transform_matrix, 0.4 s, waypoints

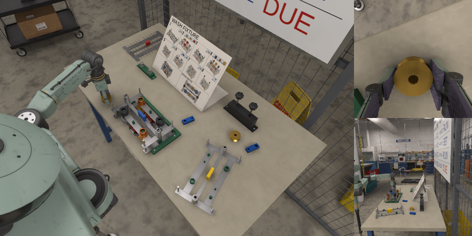R 514 508 20, 0 0 -100, 34 94 0, 48. Base. Camera 281 -343 958, 37 45 -81, 77 -64 0
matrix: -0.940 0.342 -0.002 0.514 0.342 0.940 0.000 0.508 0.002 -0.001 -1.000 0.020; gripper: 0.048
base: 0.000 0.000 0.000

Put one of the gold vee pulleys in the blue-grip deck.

matrix: -0.948 0.318 0.001 0.517 0.318 0.948 0.002 0.453 0.000 0.003 -1.000 0.122; gripper: 0.040
